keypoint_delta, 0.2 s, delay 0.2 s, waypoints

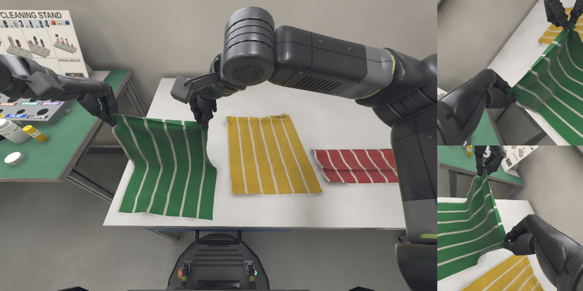R -41 292 297, 0 100 -1, -67 1 74, 0, tips 15 39 125, 22 52 126, 3 52 127, -13 47 122, -28 49 110. L -276 291 299, 0 100 0, -38 0 -92, 0, tips 16 -40 126, 21 -52 126, 4 -48 125, -12 -47 122, -28 -49 109. Base. Head 0 47. Camera 1295, 0 81 59, 100 0 0

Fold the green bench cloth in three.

R501545547503500498498500506t501513496i499492497m501497498l500500500 L499545547500499502501499501t500485495i499509497m501504498r500499500l500499500 B500500500
